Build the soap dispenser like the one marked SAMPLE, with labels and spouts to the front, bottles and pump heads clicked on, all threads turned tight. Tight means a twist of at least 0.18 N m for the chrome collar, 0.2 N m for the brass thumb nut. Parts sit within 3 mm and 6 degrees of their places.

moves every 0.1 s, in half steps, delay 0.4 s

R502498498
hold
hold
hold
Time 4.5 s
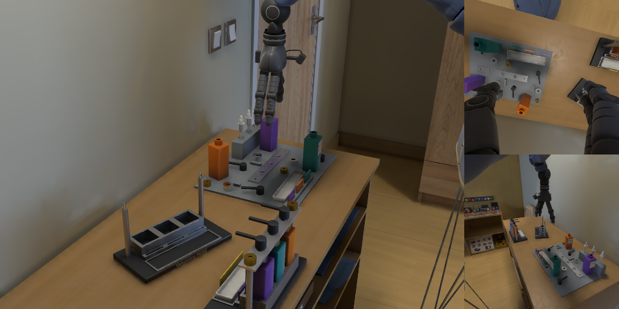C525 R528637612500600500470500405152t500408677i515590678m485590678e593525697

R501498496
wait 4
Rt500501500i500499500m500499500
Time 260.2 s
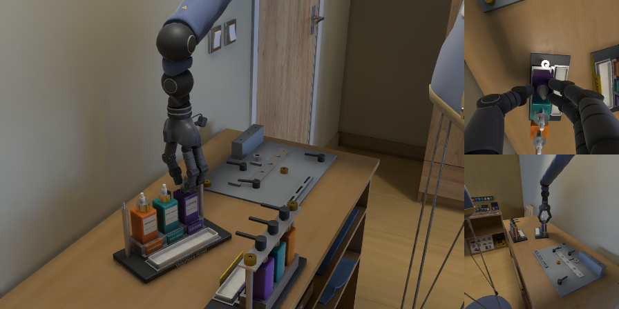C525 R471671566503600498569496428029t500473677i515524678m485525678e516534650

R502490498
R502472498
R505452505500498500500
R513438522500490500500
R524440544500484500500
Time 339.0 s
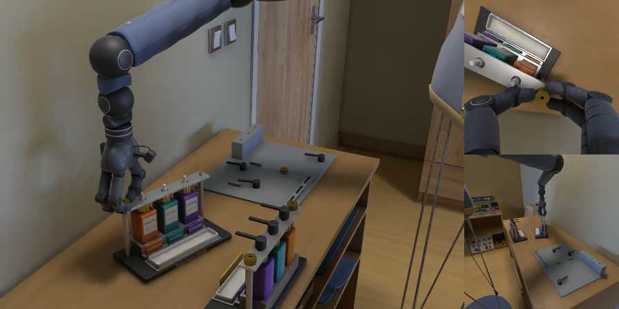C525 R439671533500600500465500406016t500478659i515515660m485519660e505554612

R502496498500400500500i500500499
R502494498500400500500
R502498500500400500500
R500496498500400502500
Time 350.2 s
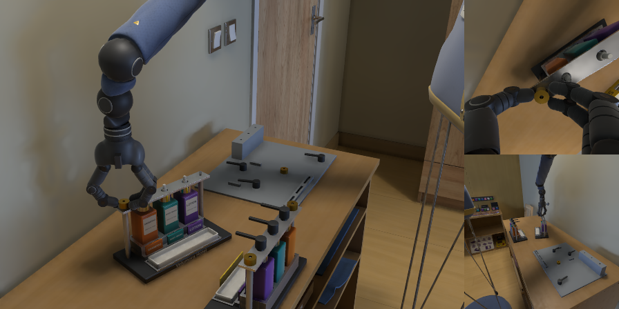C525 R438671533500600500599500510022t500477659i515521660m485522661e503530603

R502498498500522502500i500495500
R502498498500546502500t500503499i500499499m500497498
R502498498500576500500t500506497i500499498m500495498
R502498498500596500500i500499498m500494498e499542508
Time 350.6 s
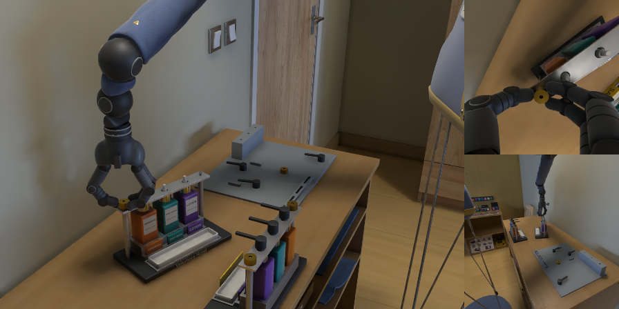C525 R438670533500600500600500505017t500476659i515516660m485516661e503530604

R502496498500600500500t500506497i500498498m500494497
R502496498500600500500i500497498m500493497
R502496498502598500500e502538500
R502496498502600500500
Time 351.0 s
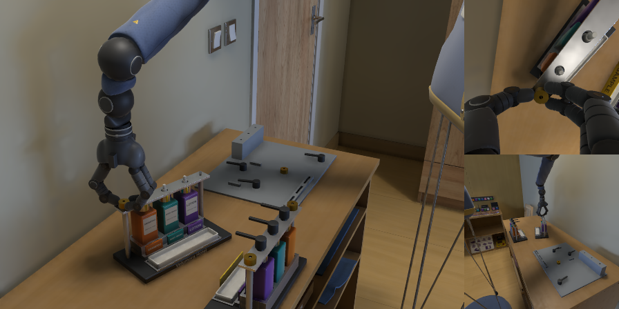C525 R438671533499600500595500469015t500477659i515513660m485517661e504535607

R502496498500600500500
R502496498500600500500
R504496499500600500500e501534496
R504496499500574500500
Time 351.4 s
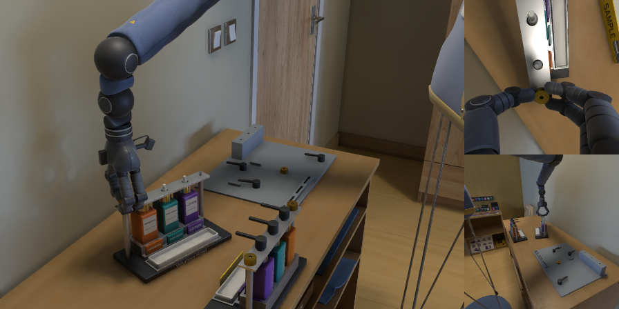C525 R439671533500600500547500412014t500478658i515514660m485517661e504543610

R504496499500532500500
R504496501500506500500
hold
R502496498500500500500
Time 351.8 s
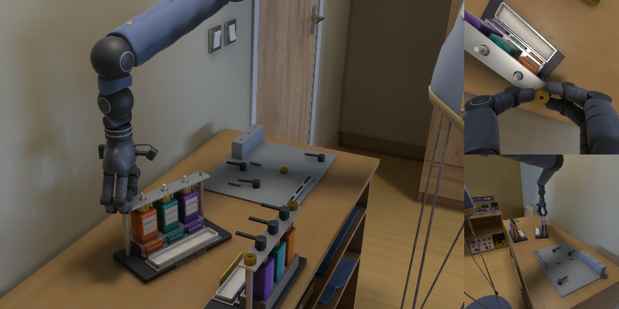C525 R439671533500600500473500404014t500478658i515514660m485517661e505551612

hold
hold
hold
hold
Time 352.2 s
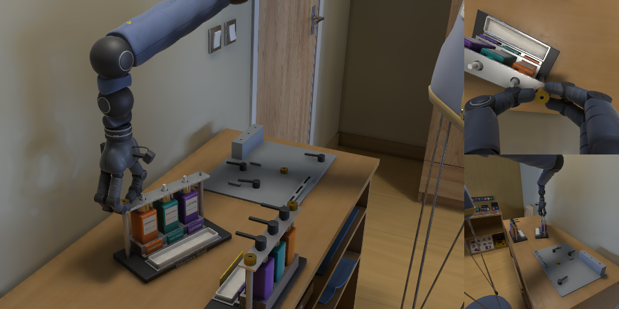C525 R439671533500600500459500409014t500478658i515514660m485517661e505552612

R502496498500500500500
hold
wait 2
R502496498500496500500t500503498i500498499m500495498
R504496501500492500500t500501500i500499500m500499500e496486489
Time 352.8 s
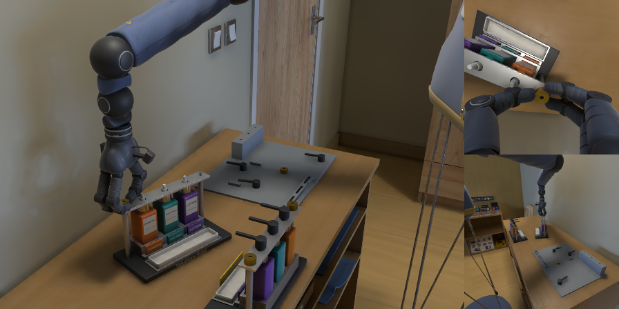C525 R439671533500600500458500409014t500478658i515514660m485517661e505552612

R504496501500488500500t500499500i500501500m500501500e494478487
R502496498500478500500t500497500i500502500m500502500
R502496500500446500500t500496500i500504500m500503500e494476483
R502498500500416500500
R502496498500402500500t500499500m500502500
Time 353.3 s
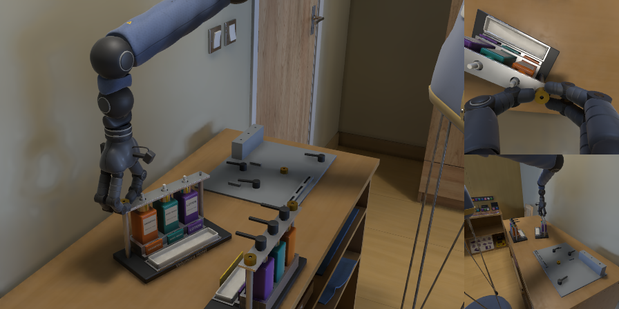C525 R439671533500600500460500408015t500478658i515514660m485517661e505551612

R502498498500400500500t500502500i500504500m500502500
R500496498500408500500
R502496498500414500500m500501500
R502498498500414500500t500501500m500500499
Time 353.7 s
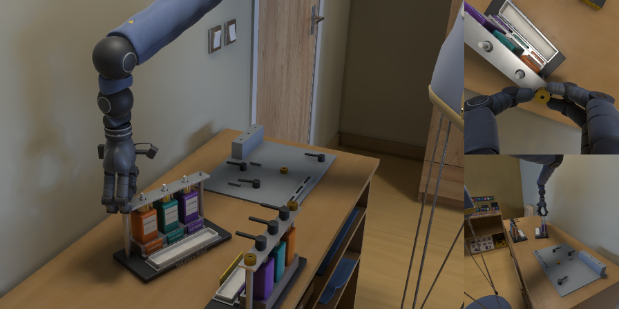C525 R438670533500600500497500400022t500474659i515517660m485520661e504544610

R502496498500408502500
R502496498500400502500
R502496498500396500500
R503496496500408500500e499470469
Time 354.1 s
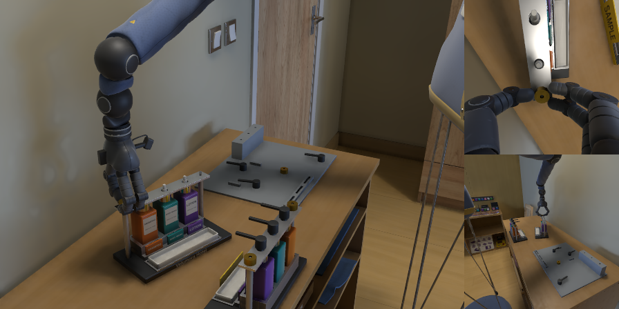C525 R438671533500600500564500423023t500476659i515521660m485522661e504538607

R503496496500448500500
R502496498t500501500
hold
hold
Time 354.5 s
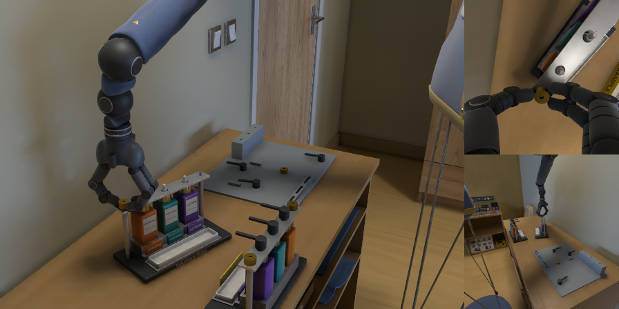C525 R438671533500600500599500487023t500476659i515521660m485521660e503531604

Ri500495500m500495500
R502498498500504500500e500518502
R502498498500510500500i500495500m500495500e498524502
R502496498502514500500i500495500m500495500e498520500
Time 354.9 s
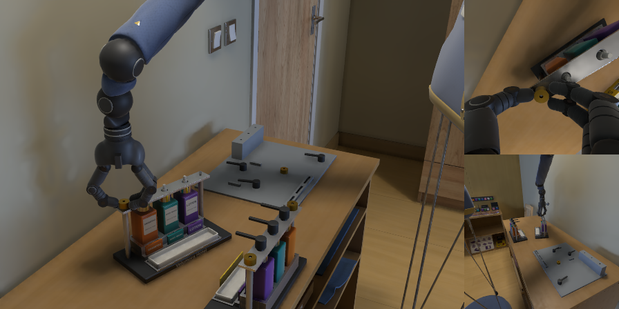C525 R438670533500600500599500510022t500476659i515521660m485521660e503527602

R502496498502520502500i500495500m500495500
R504502499500530500500i500499500m500499500
R502496500500558500500t500503498i500500499m500500499
R502498498500584500500t500506497i500498498m500497498
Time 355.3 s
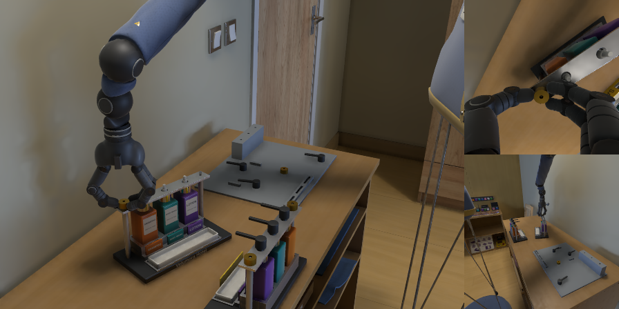C525 R438671533500600500600500507018t500477659i515517660m485517660e503529603

R504498499500598500500t500507497i500496498m500495497e499542510
R504496499500600500500
R504496499502600500500t500507497i500495498m500494497
R504496499502600500500m500493497
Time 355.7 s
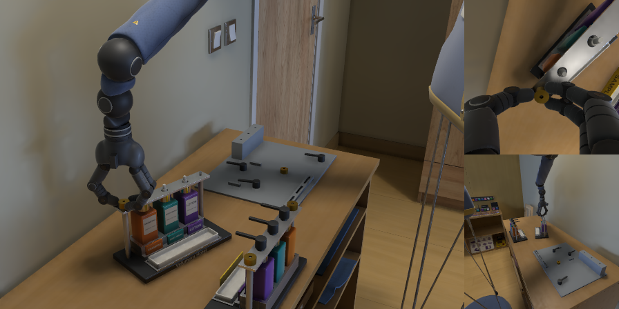C525 R438670533500600500598500479016t500477659i515515660m485516661e503533605

R505496497500600500500e503536505
R505496497500600500500
R505496497500600500500
R505496497500592500500
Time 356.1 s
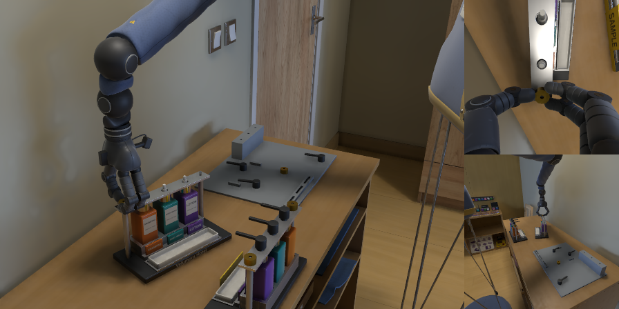C525 R438671533500600500557500418014t500479658i515514660m485516660e504542609

R504496499502558500500
R504496499502520500500
hold
hold
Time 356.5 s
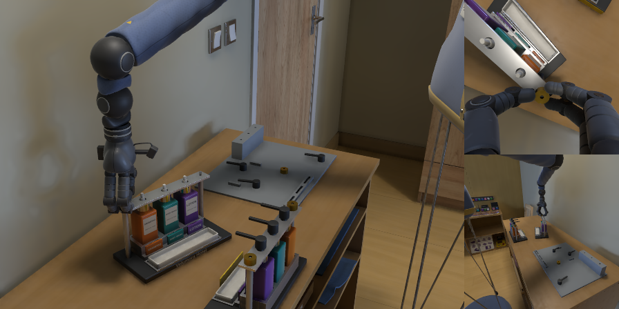C525 R439671533501600500484500401013t500479658i515514660m485516660e505549611

Rt500505498i500496498m500495497e498490490
R502496498500494502500t500502499i500499499m500498499
R502496498500488502500t500499500i500501500m500501500e496484489
R502496498500480500500t500498500i500502500m500502500e496478485
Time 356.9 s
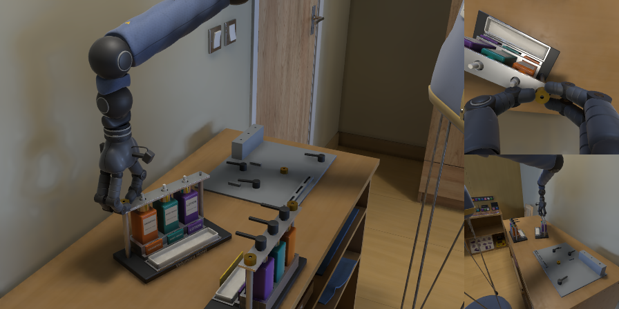C525 R439671533501600500458501409013t500479658i515514660m485516661e505552611

R502496498500448500500t500496500i500503500m500503500
R502498498500416500500t500496500i500503500m500503500e498468484
R502496500500404500500i500503500m500503500
R502496498500400500500t500501500
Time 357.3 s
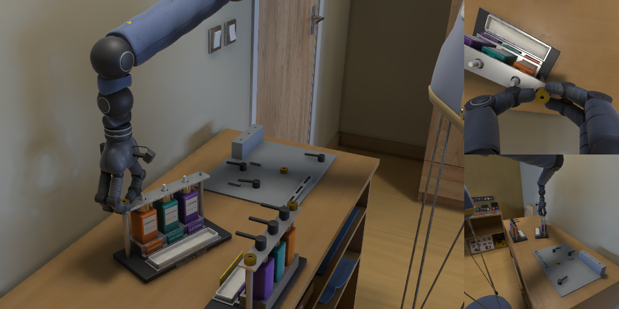C525 R439671533500600500462500407015t500478659i515515660m485517661e505549611

R502496498500406500500i500503500m500503500
R500496498500412502500i500503500m500502500
R500496498500414502500t500501500m500501499
R502496500500408500500t500501500
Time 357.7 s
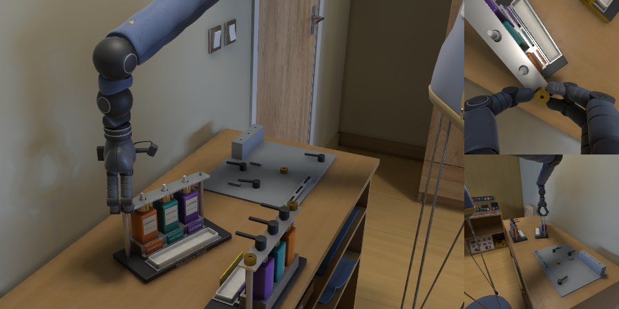C525 R438671533500600500516500401022t500474659i515518660m485520661e504541609

R502498498500400500500
R501496496500396500500
R503496496500408500500
R502496498500450500500
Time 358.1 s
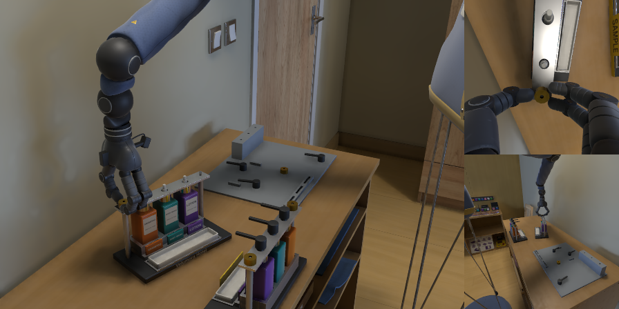C525 R438670533499600500576500435023t500476659i515521660m485522661e503535606

R504498501500486500500
hold
Rt500501500
Ri500495500m500495500
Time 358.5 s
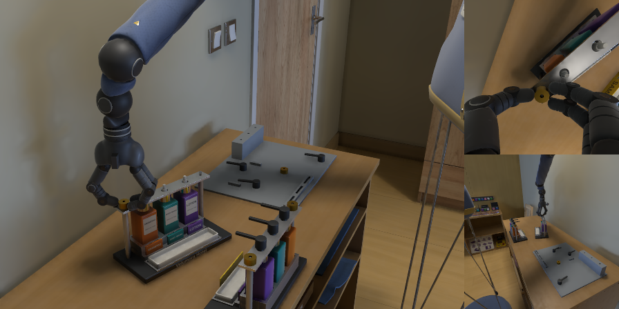C525 R438670533500600500600500504023t500476659i515521660m485522660e503527602

hold
R503498496500504500500i500495500m500495500e499518504
R503498496500510500500i500495500m500495500e499532508
R502496498502516500500i500495500m500499500e497530508
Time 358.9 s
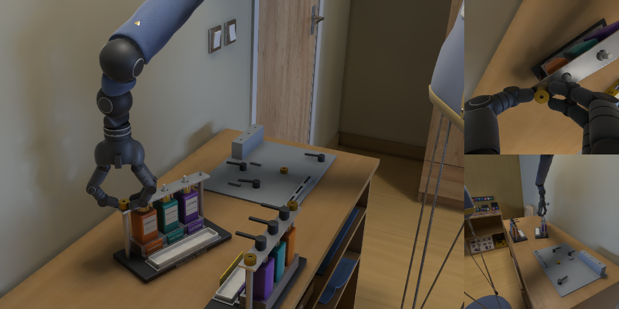C525 R438670533500600500599500510023t500476659i515521660m485522660e503527601

R502496500502522502500t500502499i500499499
R502498498500534500500t500504498i500498498m500498498
R502498498500564500500t500505497i500498497m500496497
R504498499500586500500t500505498i500497498
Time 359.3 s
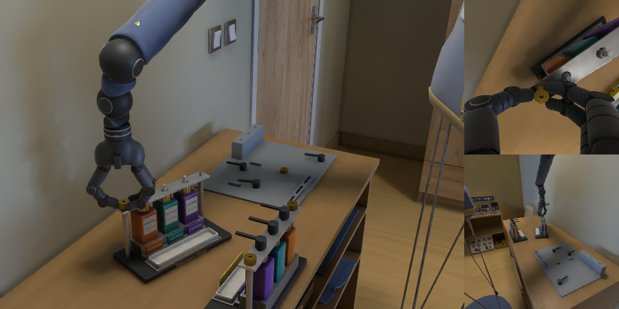C525 R438671533500600500600500507018t500476659i515516660m485517660e503530603

R504498499500590500500t500505498i500497498m500496498e499540508
R504496501500586500500e498526502
R504496499502590500500t500506498i500496499m500495499
R504496499502596500500e500536500
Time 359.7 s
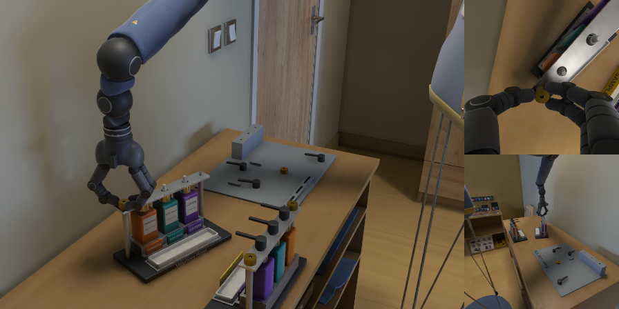C525 R438670533500600500597500476015t500478658i515515660m485516659e503534606

R504498499500598500500i500495498m500494498
R504498499500600500500e503538505
R504498499500600500500
R505498497502598500500
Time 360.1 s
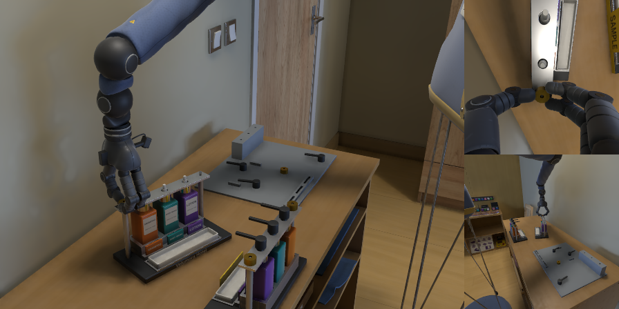C525 R438670533500600500559500420014t500479658i515515660m485517660e504541608

R505498497502566500500
hold
R504498499500504500500
hold
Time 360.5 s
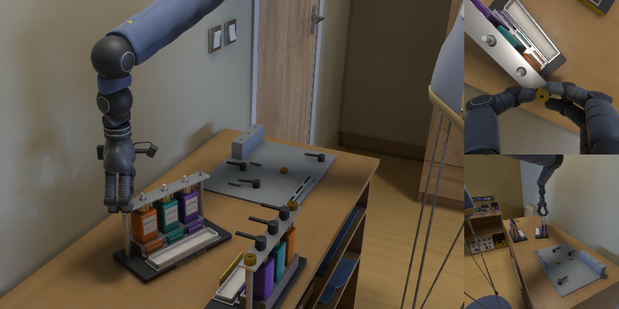C525 R438670533500600500487500401014t500479659i515515660m485516660e505548611

Rt500504498i500496498m500495498
R504498499502496500500t500502499i500498499m500498499e500492490
Rt500499500i500501500m500501500e496482483
R505498497500490500500t500498500i500502500m500502500
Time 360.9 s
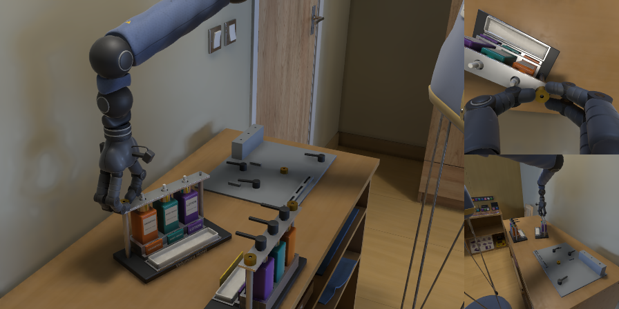C525 R438670533500600500458500409014t500479659i515515660m485516660e505551612

R505498497500482500500t500497500i500503500m500503500e496482485
R502498498500454500500t500497500i500503500m500503500
R502496498500422500500t500499500
R500496500500410500500m500502500e497472481
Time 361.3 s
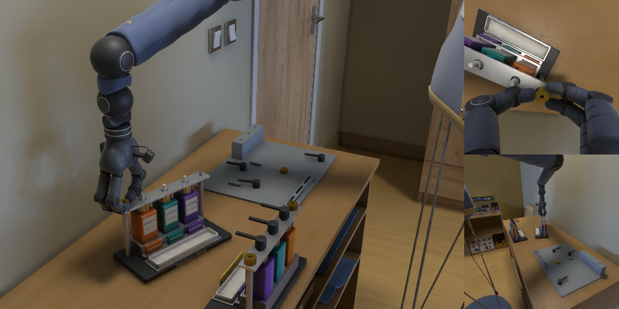C525 R438670533500600500459500409015t500479659i515515660m485517660e505549611

R502496500500414500500i500503500
R500496498500416500500t500501500
R500496498500410500500
R502496498500402500500
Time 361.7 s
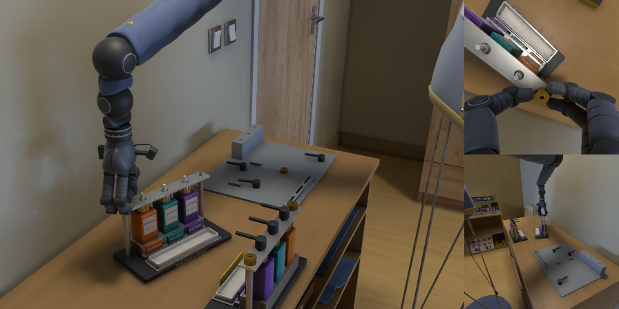C525 R439671533500600500494500400021t500476659i515518660m485520660e504544609

R502496498500400502500
R502498498500398502500
R500496498500394500500
R503496496500402500500
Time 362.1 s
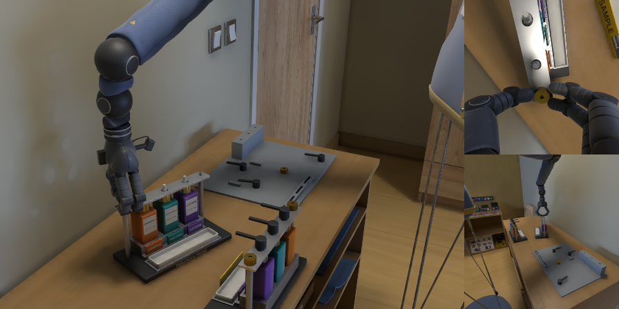C525 R438671533500600500558500418022t500476659i515521660m485521660e503537606

R502496498500440500500e500480476
R504498499500480500500t500501500
R502496498
hold
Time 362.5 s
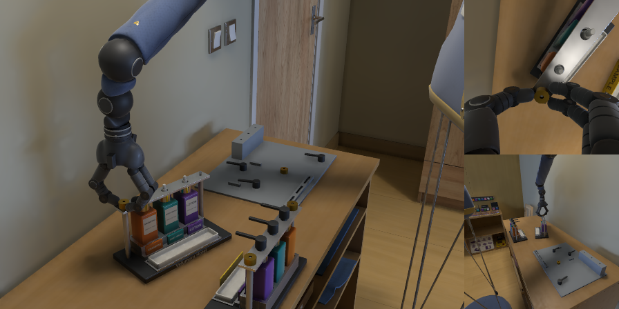C525 R438671533500600500599500483022t500476659i515521660m485521660e503529602

hold
hold
R502496498500502500500i500495500m500495500e498518498
R502496498500504500500e499522506
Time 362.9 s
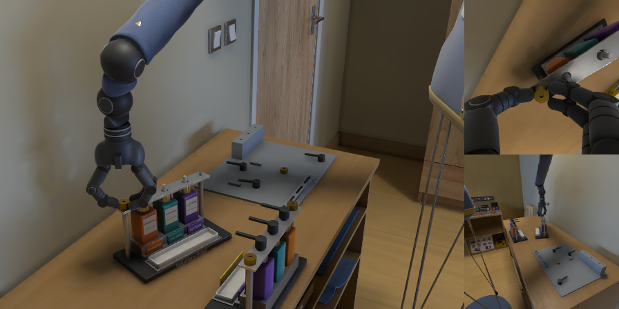C525 R438670533500600500599500511022t500476659i515521660m485521660e503525600

R502498498500510500500i500495500m500495500e499528508
R504498499500514500500i500495500m500495500e499530508
R502496498500518500500i500495500m500495500
R502498498502530500500t500502499i500499499m500498499
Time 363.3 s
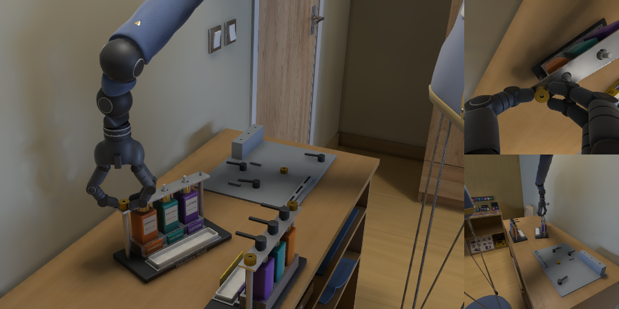C525 R438670533500600500600500509020t500477659i515519660m485519660e503526601

R502498498502558500500t500505498i500498498m500497498
R502498498500586500500t500507496i500497497m500496496
R502498500500598500500m500495497
R502496500502598500500t500507497i500495498m500494497e501534506
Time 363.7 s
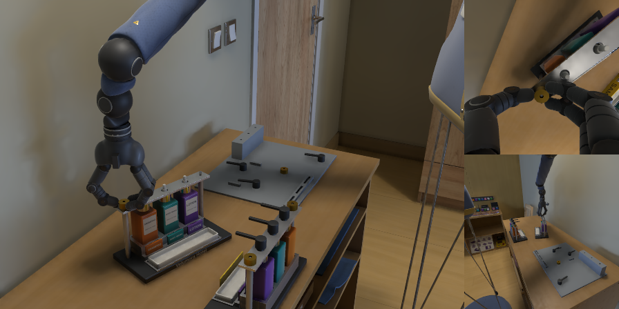C525 R438670533500600500600500497016t500477659i515515661m485516661e503530604

R504496499502592500500m500493497e500524498
R504496499502586500500
R504496499500588500500e501534504
R504496499500596502500
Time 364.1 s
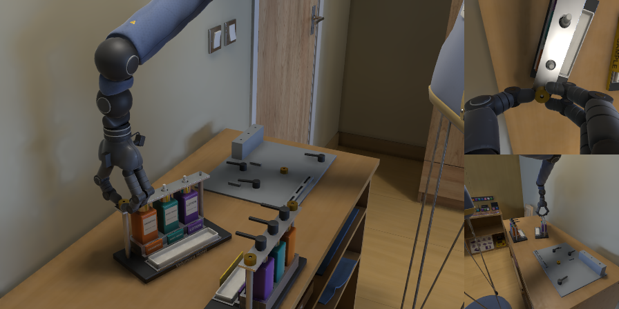C525 R438671533500600500578500437015t500478658i515515660m485517660e504538607

R505498497500598500500
R505496497500598500500e501536496
R505496497502572500500
R505498497502532500500
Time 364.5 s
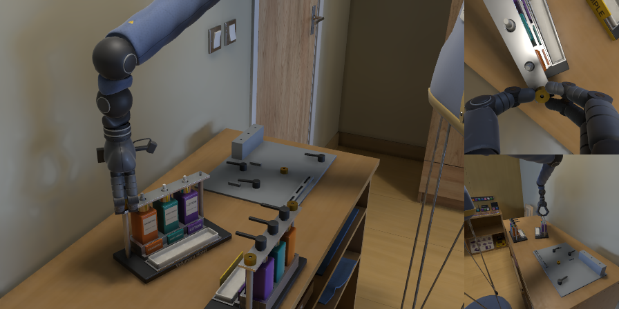C525 R438670533500600500519500402015t500478659i515515660m485517661e504543609

hold
R504496499
hold
Rt500503499i500498499m500496499
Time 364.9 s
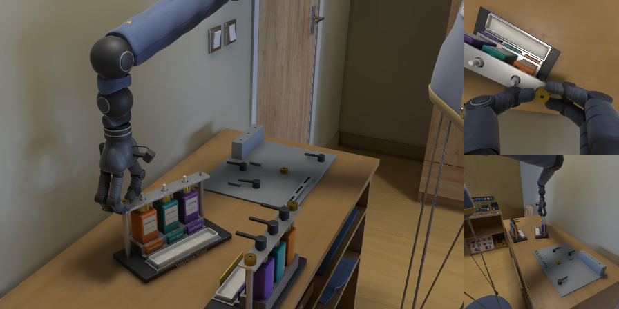C525 R438671533500600500460500408015t500478659i515515660m485517661e505549611

R504496499500496500500t500499500i500501500m500500501e496492487
R504496499500492500500t500498500i500502500m500502500e496484487
R504498499500486500500t500497500i500503500m500503500e494484485
R502498498500462500500t500497500i500503500m500504500
R500496500500426500500m500503500e495474481
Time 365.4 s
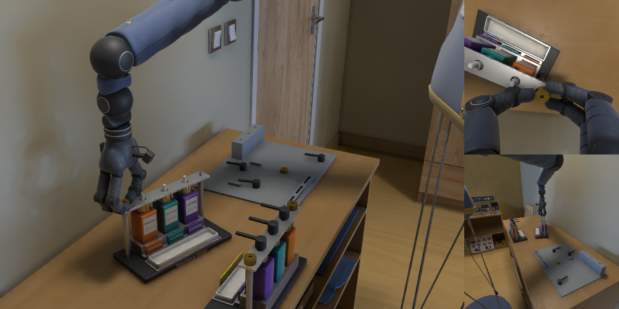C525 R438671533500600500459500409015t500478659i515515660m485517661e505550611

R500496498500410500500t500500499i500502500m500503500
R502496498500412500500t500501500i500503500
R502496498500416500500t500502500
R502496498500412500500
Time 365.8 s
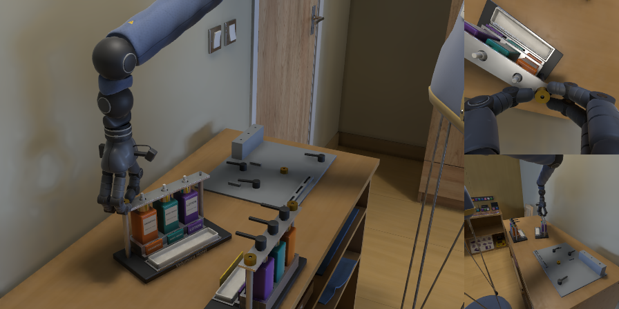C525 R438671533500600500481500402022t500475659i515518661m485520661e504545610

R502496498500406500500
R500498498500400500500
R500496498500396502500
R502496498500396500500e499464469
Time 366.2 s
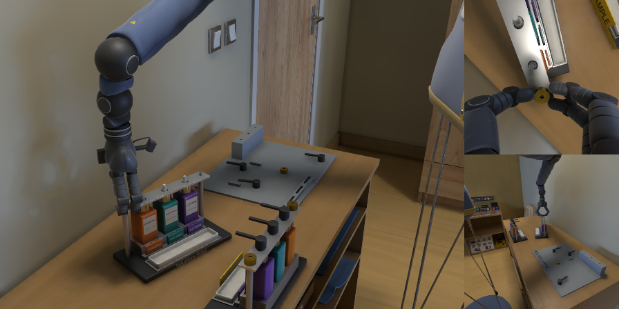C525 R438671533500600500547500412023t500476659i515521661m485522661e504538607

R502496498500398500500
R502496498500430500500
hold
Rt500501500
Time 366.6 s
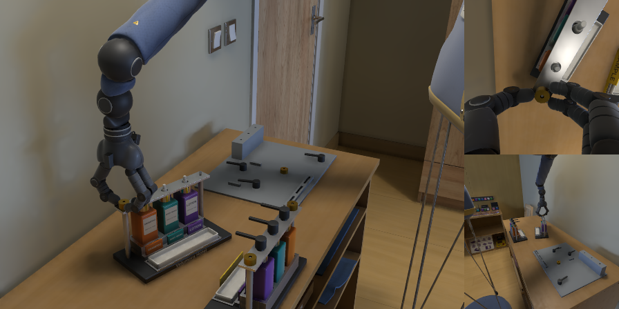C525 R438671533500600500595500469023t500476659i515522661m485522661e503531604

R502498498500500500500
hold
Ri500497500m500497500
R502496498500502502500i500494500m500494500
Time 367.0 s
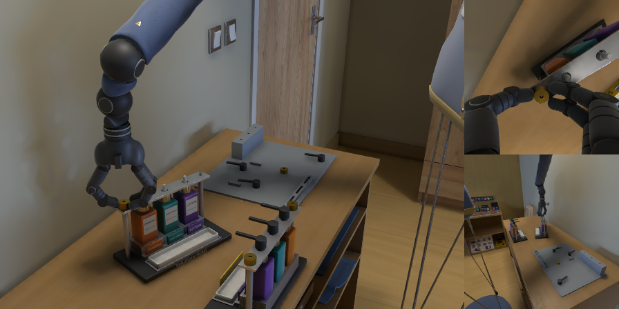C525 R438670533500600500599500510023t500476659i515522661m485522661e503525600

R502498498500504502500e499520506
R502498498500508500500i500494499m500494499e499530510
R502498498500512500500i500494499m500500499e499528508
R502496498500518500500i500494500
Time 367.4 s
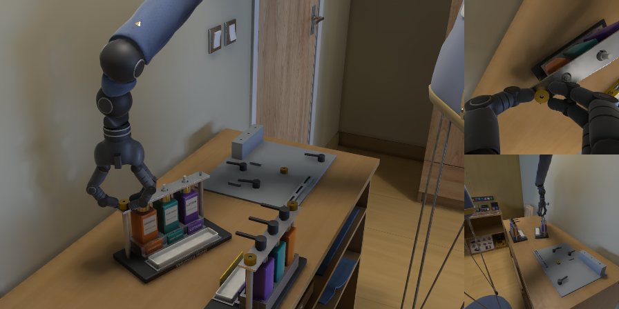C525 R438670533500600500599500510021t500477659i515520661m485521661e503525600

R502496498500526500500t500502499i500499499m500497499
R500498498500552500500t500505498i500498498m500495499
R502498498500582500500t500507497i500497497m500494498
R502498498500598500500i500496497
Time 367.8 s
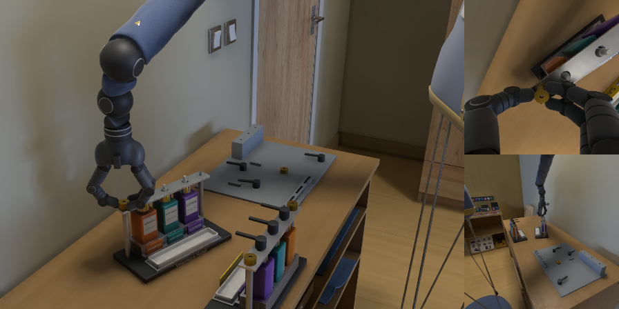C525 R438671533499600500600501503017t500477659i515515660m485517660e503528602

R502498498500600500500m500494497
R502496498502594500500e500528498
R502496498502588500500
R503496496500586500500e500526500
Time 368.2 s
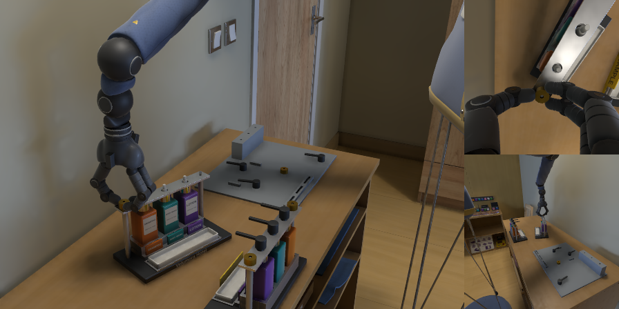C525 R438670533500600500590500457014t500479659i515514660m485517660e503533606

R502496498500592500500
R502496498502598500500
R502496498502600500500
R502496498500582500500
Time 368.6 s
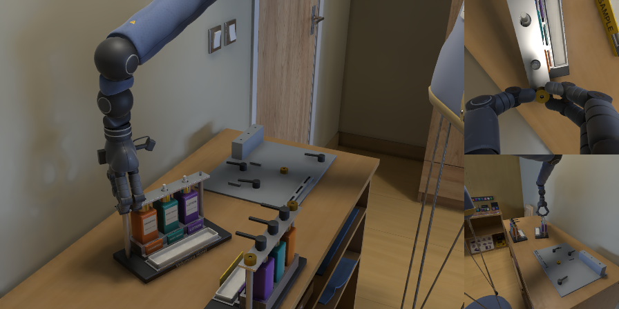C525 R438671533500600500540500408014t500479658i515514660m485517660e504540608

R502496498500542500500
hold
hold
Rt500503498i500496498m500495498e498486488
